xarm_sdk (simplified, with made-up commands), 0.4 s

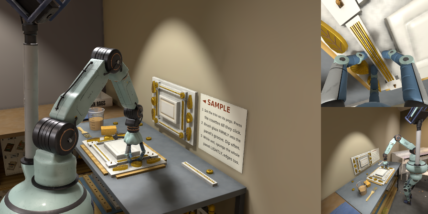R 412 277 34, -2 0 -100, 87 50 -2, 35, tips 0 -25 146, 24 13 147, -22 11 146. Base. Camera -225 -1157 755, 46 84 -27, 88 -48 1
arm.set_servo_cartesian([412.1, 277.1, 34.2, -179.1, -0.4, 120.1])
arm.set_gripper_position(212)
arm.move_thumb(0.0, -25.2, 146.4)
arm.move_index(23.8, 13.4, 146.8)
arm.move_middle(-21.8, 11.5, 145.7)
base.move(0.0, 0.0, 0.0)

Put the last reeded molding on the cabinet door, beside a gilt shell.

arm.set_servo_cartesian([412.1, 277.2, 34.4, -179.1, -0.4, 120.1])
arm.set_gripper_position(307)
arm.move_thumb(0.0, -34.5, 146.6)
arm.move_index(29.0, 16.5, 146.9)
arm.move_middle(-29.4, 17.5, 147.2)
